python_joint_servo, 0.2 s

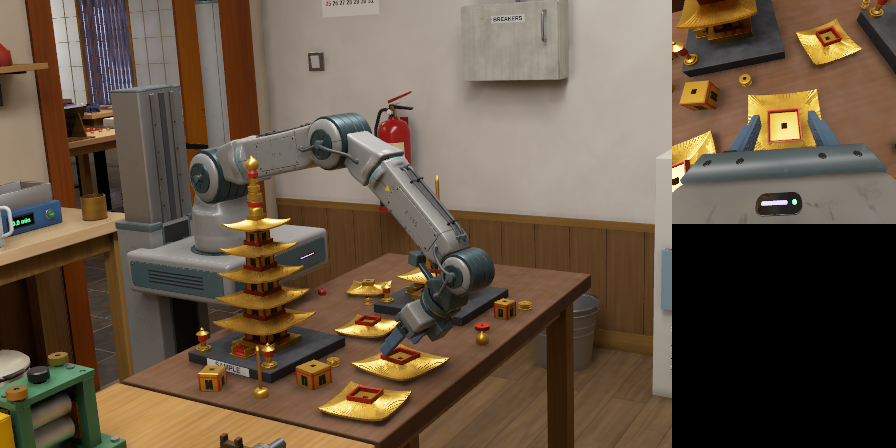R joints 11 71 -1 60 1 94 -1, 552 -105 48, -69 14 -71, 20 98 0, 67. Torso joints 528. Base. Camera 1372 -1443 631, -56 80 -22, 82 57 -6
arm.servo_j([0.198, 1.235, -0.020, 1.052, 0.012, 1.635, -0.014])
arm.gripper.move(0.067)
torso.move(0.528)
base.move(0.000, 0.000, 0.000)

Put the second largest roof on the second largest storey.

arm.servo_j([0.197, 1.256, -0.020, 1.056, 0.013, 1.609, -0.014])
